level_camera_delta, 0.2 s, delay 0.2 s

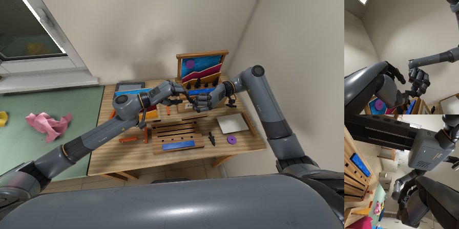R 88 430 334, -90 38 21, -33 -28 -90, 0, tips 17 35 107, 25 56 109, 6 45 64, -14 43 57. L 42 389 330, 78 57 26, -51 82 -25, 12, tips 16 -26 123, 25 -66 125, 6 -43 75, -13 -40 67. Base. Head -4 57. Camera 641, 0 84 54, 100 0 0

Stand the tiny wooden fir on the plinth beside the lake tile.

R500500500500500500500t502503499i500496498m500500500r500500500 L507504502499500498501t500500500i500500500m500500500r500500501 B500500500
